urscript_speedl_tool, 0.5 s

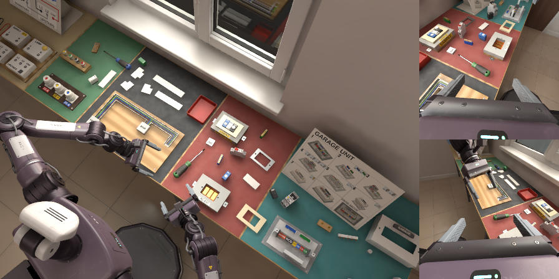R -126 1262 279, -38 56 73, 82 -16 55, 110. L -234 1338 446, 69 71 -16, -22 0 -97, 110. Base. Camera 1508, 0 92 38, 100 -1 0

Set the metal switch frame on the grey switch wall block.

speedl(in_tool([-0.196, 0.059, -0.078, -0.27, -0.30, 0.49]), a=5) # right
rq_move(0) # right
speedl(in_tool([0.000, 0.000, -0.001, 0.00, 0.00, 0.00]), a=5) # left
rq_move(0) # left
set_base([0.000, 0.000, 0.000])
